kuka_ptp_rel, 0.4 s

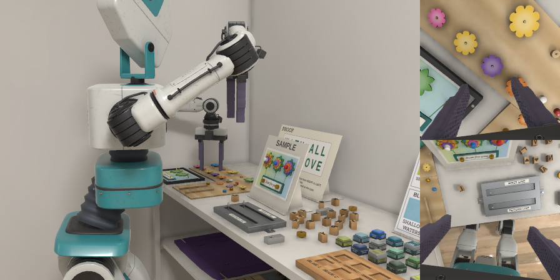R joints 122 6 -83 82 -59 103 -98, 371 31 304, 0 0 -100, 0 -100 0, 128. L joints 28 87 -28 105 88 -90 82, 370 483 45, 0 -1 -100, 92 -40 0, 69. Torso joints 299. Base. Camera 60 -1370 448, 16 98 -15, 99 -16 0

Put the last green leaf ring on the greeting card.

R: PTP_REL {A1 0.10, A2 -0.03, A3 0.06, A4 -0.07, A5 0.07, A6 0.09, A7 0.01}
L: PTP_REL {A1 18.52, A2 -23.64, A3 -6.14, A4 -10.71, A5 -14.95, A6 -15.28, A7 -8.97}
